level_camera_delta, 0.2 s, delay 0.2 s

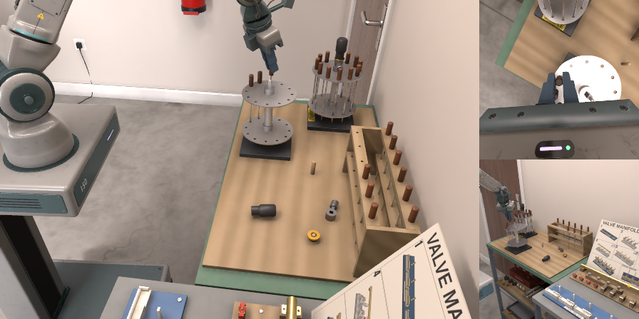R 86 465 1005, 30 94 16, 46 0 -89, 11. Camera 691, 0 61 79, 100 0 0

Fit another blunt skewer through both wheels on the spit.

R500521500500500500489
